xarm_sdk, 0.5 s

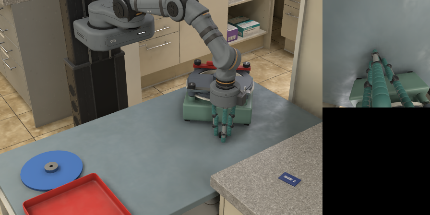R 685 109 14, 0 0 -100, -10 -100 0, 37. Base. Camera 1741 -803 993, -72 45 -53, 55 84 -3
arm.set_servo_cartesian([685.5, 109.4, 14.1, 179.8, 0.3, -5.7])
arm.set_gripper_position(243)
base.move(0.0, 0.0, 0.0)

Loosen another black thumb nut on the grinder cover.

arm.set_servo_cartesian([682.6, 109.4, 49.7, 179.8, 0.1, -33.3])
